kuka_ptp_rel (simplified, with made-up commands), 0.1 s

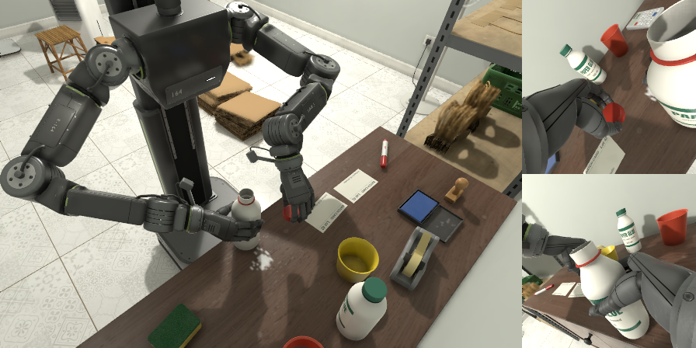R joints 34 61 -54 109 -75 16 -149, 509 -129 910, -2 93 -38, 100 2 0, 65, tips 14 1 106, 17 80 107, 3 76 106, -11 77 102, -24 78 91. L joints 75 16 -81 89 46 -73 56, 573 -46 909, 0 0 -100, -95 33 0, 32, tips 13 -18 104, 18 -63 105, 3 -62 105, -10 -57 102, -23 -59 92. Torso joints 682. Camera 862 -411 1536, -50 46 -73, 67 74 1

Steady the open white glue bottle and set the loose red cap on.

R: PTP_REL {A1 -0.11, A2 -0.06, A3 0.05, A4 -0.07, A5 0.12, A6 -0.01, A7 -0.22}
R: GRIP(50.1)
L: PTP_REL {A1 4.66, A2 -1.22, A3 -2.47, A4 -0.21, A5 3.08, A6 -2.11, A7 5.51}
L: GRIP(17.0)
